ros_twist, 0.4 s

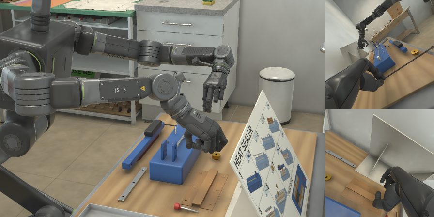R 638 -330 135, 4 17 -99, 99 -16 2, 16, tips 17 25 106, 17 68 108, 6 43 74, -10 40 66, -22 39 60. L 603 119 70, -6 -37 -93, 15 91 -38, 0, tips 13 -42 124, 24 -48 125, 6 -53 125, -10 -42 60, -22 -41 54. Base. Camera 735 -1506 753, -16 91 -39, 98 17 -1

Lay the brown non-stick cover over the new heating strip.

right_twist: {linear: {x: 0.000, y: 0.000, z: -0.147}, angular: {x: 0.00, y: 0.00, z: 0.00}}
right_gripper: {position: 0.016}
right_thumb: {thumb_x: 0.000, thumb_y: 0.000, thumb_z: 0.000}
right_index: {index_x: 0.000, index_y: 0.000, index_z: 0.000}
right_middle: {middle_x: 0.000, middle_y: 0.000, middle_z: 0.000}
right_ring: {ring_x: 0.000, ring_y: 0.000, ring_z: 0.000}
right_little: {little_x: 0.000, little_y: 0.000, little_z: 0.000}
left_twist: {linear: {x: 0.000, y: 0.000, z: 0.000}, angular: {x: 0.00, y: 0.00, z: 0.00}}
left_gripper: {position: 0.000}
left_thumb: {thumb_x: 0.000, thumb_y: 0.000, thumb_z: 0.000}
left_index: {index_x: 0.000, index_y: 0.000, index_z: 0.000}
left_middle: {middle_x: 0.000, middle_y: 0.000, middle_z: 0.000}
left_ring: {ring_x: 0.000, ring_y: 0.000, ring_z: 0.000}
left_little: {little_x: 0.000, little_y: 0.000, little_z: 0.000}
cmd_vel: {linear: {x: 0.000, y: 0.000}, angular: {z: 0.000}}
